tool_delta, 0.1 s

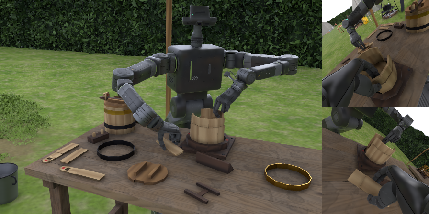R 38 552 1189, 12 98 15, 80 -19 57, 38, tips 15 19 124, 23 73 125, 6 72 125, -10 42 56, -22 42 51. L 290 489 1411, -14 98 13, 81 4 59, 15, tips 15 -32 125, 24 -62 125, 6 -62 126, -10 -42 56, -22 -41 51. Base. Camera 638, 0 31 95, 100 0 0

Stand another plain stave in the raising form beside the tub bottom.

R493507486493502518485t501511498i500495499m500494498r500500500l501500500 L505497475501499500507t500503500i500498500m500497500r500501505l500501504 B500500500
